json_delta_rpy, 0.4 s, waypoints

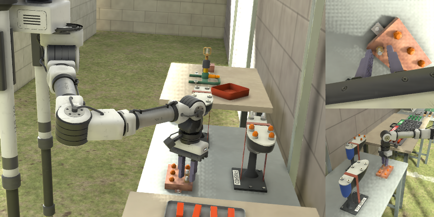R 669 -118 730, 0 1 -100, -87 50 1, 29. Base. Camera 694 -1419 1390, -8 94 -32, 99 10 5

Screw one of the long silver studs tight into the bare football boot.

{"arm": {"position": {"x": 0.6, "y": 0.2, "z": -11.4}}, "base": {"forward": 0.0, "left": -0.1, "turn_left": 0.0}}
